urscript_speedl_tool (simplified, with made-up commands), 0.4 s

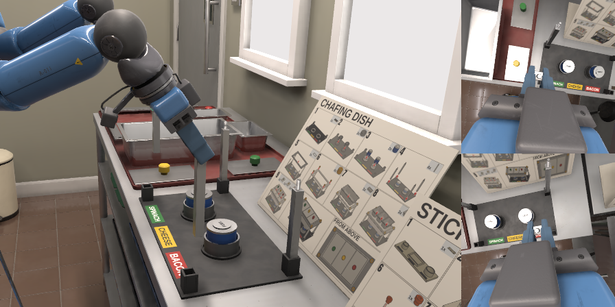R -37 255 754, 53 83 19, 33 0 -94, 15. L -165 228 1113, 53 82 19, 34 0 -94, 15. Base. Camera 490, 1 32 95, 100 -4 0

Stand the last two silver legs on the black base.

right: speedl(in_tool([0.000, 0.000, 0.000, 0.00, 0.00, 0.00]), a=5)
right: rq_move(235)
left: speedl(in_tool([0.000, 0.000, 0.000, 0.00, 0.00, 0.00]), a=5)
left: rq_move(235)
set_base([-0.066, -0.097, 0.002])
